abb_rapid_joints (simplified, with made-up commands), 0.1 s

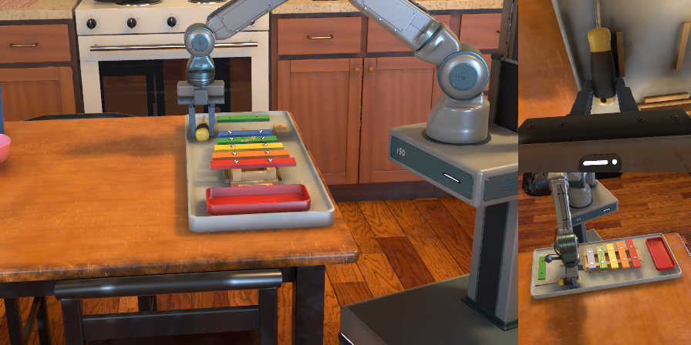R joints 34 48 14 76 -12 58 -86, 616 -270 48, 0 0 -100, -93 38 0, 33. Torso joints 405. Camera 1243 1421 630, -39 -85 -36, -91 42 -1
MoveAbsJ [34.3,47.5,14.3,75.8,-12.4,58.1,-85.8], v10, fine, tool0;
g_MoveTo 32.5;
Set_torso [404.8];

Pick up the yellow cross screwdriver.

MoveAbsJ [33.6,47.4,14.2,76.1,-12.5,57.9,-85.0], v60, fine, tool0;
g_MoveTo 0.0;
